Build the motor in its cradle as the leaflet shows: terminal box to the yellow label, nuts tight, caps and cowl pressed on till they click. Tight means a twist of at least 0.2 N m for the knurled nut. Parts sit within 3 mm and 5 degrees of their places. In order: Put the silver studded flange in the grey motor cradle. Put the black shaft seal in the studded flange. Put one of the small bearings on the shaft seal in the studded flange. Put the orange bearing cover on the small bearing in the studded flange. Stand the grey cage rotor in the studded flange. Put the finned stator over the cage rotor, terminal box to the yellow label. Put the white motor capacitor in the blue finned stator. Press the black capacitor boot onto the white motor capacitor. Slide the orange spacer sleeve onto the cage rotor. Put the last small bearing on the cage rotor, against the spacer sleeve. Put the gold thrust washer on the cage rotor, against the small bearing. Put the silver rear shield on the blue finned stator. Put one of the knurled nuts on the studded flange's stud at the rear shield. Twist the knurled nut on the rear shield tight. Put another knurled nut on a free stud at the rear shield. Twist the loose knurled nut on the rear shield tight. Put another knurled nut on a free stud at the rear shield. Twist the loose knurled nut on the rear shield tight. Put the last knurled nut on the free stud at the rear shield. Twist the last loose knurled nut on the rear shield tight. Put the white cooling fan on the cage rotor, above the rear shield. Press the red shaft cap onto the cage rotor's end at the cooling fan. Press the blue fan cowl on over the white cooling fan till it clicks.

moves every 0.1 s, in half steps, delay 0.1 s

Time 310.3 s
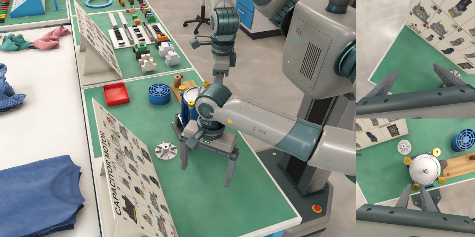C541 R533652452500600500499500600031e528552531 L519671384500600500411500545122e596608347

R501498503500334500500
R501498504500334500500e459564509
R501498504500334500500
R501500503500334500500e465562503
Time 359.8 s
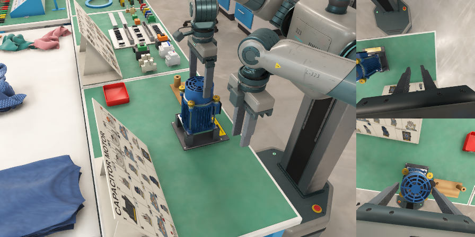C541 R518644460500600500467500595113e515569545 L541641391500600500535500406034e614579346

R497386520e525452515
R494400530e522458522
R490432543
R483466556
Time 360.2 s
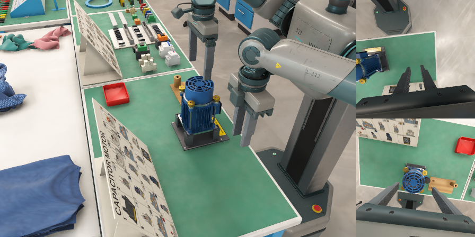C541 R517628463500600500467500595113e519562547 L541641391500600500535500406034e614579346

R473498580
R468516603
R459528630e490532617
R456534645e495538633
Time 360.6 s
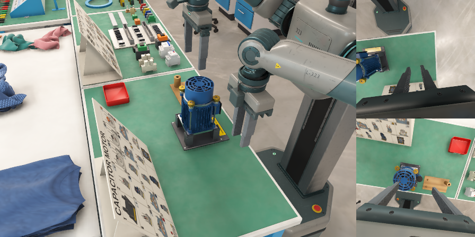C541 R513627475500600500467500595113e519562558 L541641391500600500535500406034e614579346

R450538654e502542640
R449538658e508548640
R449540660e514554640
R450540661e523556634
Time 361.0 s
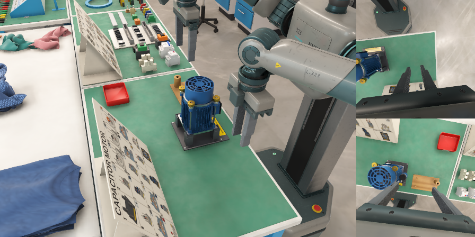C541 R505633498500600500467500595113e519568580 L541641391500600500535500406034e614579346

R454536649
R459532634
R469526606
R477518576
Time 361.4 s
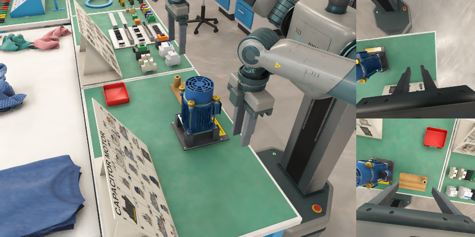C541 R498639521500600499467501594113e523577600 L541641391500600500535500406034e614579346

R487510546
hold
hold
hold
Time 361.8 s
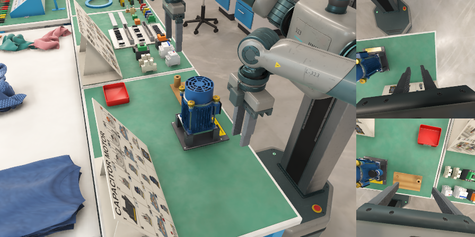C541 R495641529500600500467500594113e526581608 L541641391500600500535500406034e614579346

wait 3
R503498499
hold
hold
R503498499
hold
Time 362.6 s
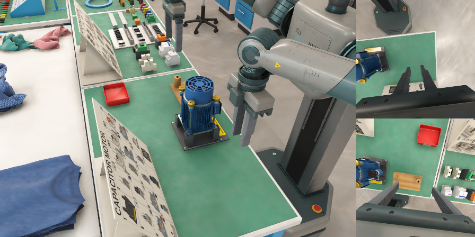C541 R495641528500600500467500595113e526581608 L541641391500600500535500406034e614579346

hold
hold
hold
hold
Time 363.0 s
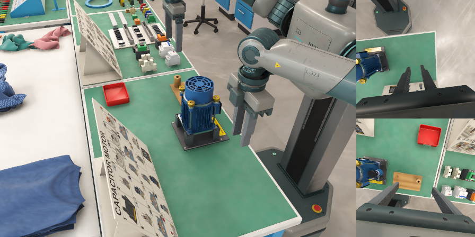C541 R495641528500600500467500595113e526581608 L541641391500600500535500406034e614579346

hold
hold
hold
hold
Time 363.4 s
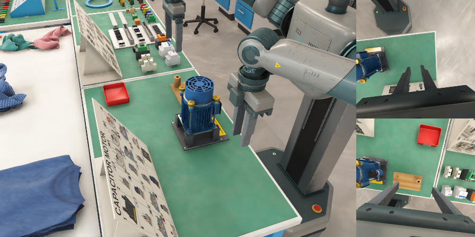C541 R495641528500600500467500595113e526581608 L541641391500600500535500406034e614579346

done
